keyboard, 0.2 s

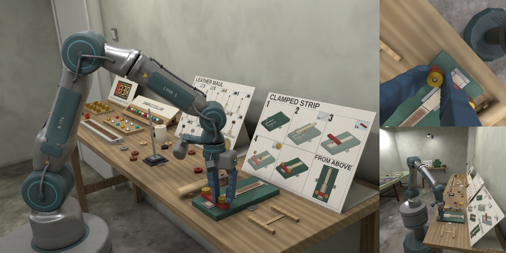R 33 561 1056, 0 100 0, -87 0 49, 27. Camera 1434, -3 30 95, 100 9 0

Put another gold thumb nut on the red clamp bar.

> d3 w4 e24 x12
